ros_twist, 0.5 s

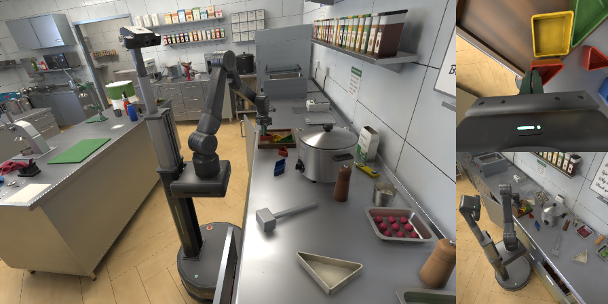R 374 359 91, 0 0 -100, 69 -72 0, 3. Base. Camera 398 -993 715, -18 86 -48, 98 14 -11

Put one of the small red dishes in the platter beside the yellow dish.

twist: {linear: {x: 0.003, y: 0.001, z: -0.024}, angular: {x: 0.00, y: 0.00, z: 0.00}}
gripper: {position: 0.000}
cmd_vel: {linear: {x: 0.000, y: 0.000}, angular: {z: 0.000}}
